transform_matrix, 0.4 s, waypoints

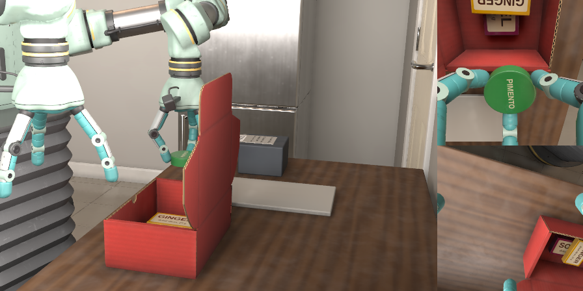R 441 -157 964, 0 0 -100, 0 100 0, 142, tips 0 -82 147, 71 41 147, -71 41 147. L 443 177 911, 0 0 -100, -71 -71 0, 50, tips 0 33 146, 29 -17 146, -28 -16 146. Base. Camera 1021 -713 1205, -48 84 -25, 87 50 2
right matrix: -1.000 -0.001 -0.003 0.441 -0.001 1.000 0.000 -0.157 0.003 0.000 -1.000 0.964; gripper: 0.142; thumb: 0.000 -0.082 0.147; index: 0.071 0.041 0.147; middle: -0.071 0.041 0.147
left matrix: 0.708 -0.706 -0.001 0.443 -0.706 -0.708 0.003 0.177 -0.003 -0.002 -1.000 0.911; gripper: 0.050; thumb: 0.000 0.033 0.146; index: 0.029 -0.017 0.146; middle: -0.028 -0.016 0.146
base: 0.000 0.000 0.000

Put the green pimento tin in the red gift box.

right matrix: -1.000 -0.001 -0.003 0.441 -0.001 1.000 0.000 -0.158 0.003 0.000 -1.000 0.964
left matrix: 0.707 -0.707 0.001 0.484 -0.707 -0.707 -0.002 0.079 0.003 0.001 -1.000 0.909; gripper: 0.035; thumb: 0.000 0.021 0.143; index: 0.014 -0.008 0.141; middle: -0.013 -0.006 0.140
